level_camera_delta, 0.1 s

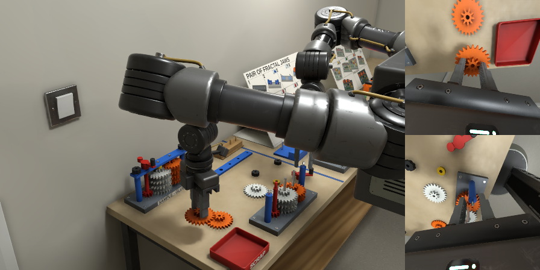R 287 578 1026, -4 99 -11, 97 1 -26, 28. L -16 597 835, 0 100 0, 53 0 -85, 30. Base. Camera 1487, -1 42 91, 100 2 0

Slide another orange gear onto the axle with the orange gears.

R505468509501505500500 L535463519500493500470 B500500500
